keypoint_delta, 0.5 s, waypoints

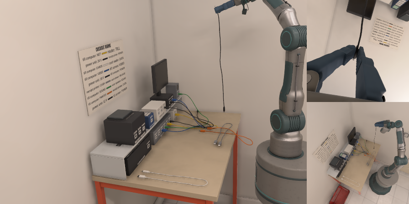R 356 44 1703, -88 34 34, -36 0 -93, 8. Base. Camera 1594, -2 31 95, 100 8 0

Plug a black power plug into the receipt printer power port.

R353516370498502495501502504 B500500500
